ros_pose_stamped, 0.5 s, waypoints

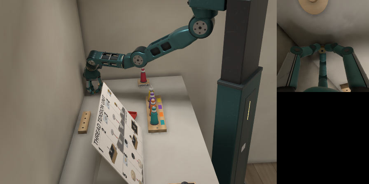R 666 180 15, 0 0 -100, -95 32 0, 14, tips 0 -16 152, 12 7 151, -14 8 151. Base. Camera -536 1158 822, 58 -66 -48, -77 -63 -6
pose: {position: {x: 0.6665, y: 0.1804, z: 0.0147}, orientation: {x: -0.585, y: 0.811, z: 0.001, w: 0.001}}
gripper: {position: 0.0143}
thumb: {thumb_x: 0.0000, thumb_y: -0.0163, thumb_z: 0.1516}
index: {index_x: 0.0119, index_y: 0.0068, index_z: 0.1505}
middle: {middle_x: -0.0143, middle_y: 0.0082, middle_z: 0.1513}
base: {forward: 0.0000, left: 0.0000, turn_left: 0.000}

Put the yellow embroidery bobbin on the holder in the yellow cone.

pose: {position: {x: 0.6288, y: 0.1727, z: 0.0467}, orientation: {x: -0.585, y: 0.811, z: 0.001, w: 0.004}}
gripper: {position: 0.0005}
thumb: {thumb_x: 0.0000, thumb_y: -0.0031, thumb_z: 0.1455}
index: {index_x: -0.0027, index_y: -0.0015, index_z: 0.1420}
middle: {middle_x: 0.0017, middle_y: -0.0018, middle_z: 0.1423}
base: {forward: 0.0014, left: 0.0000, turn_left: 0.001}
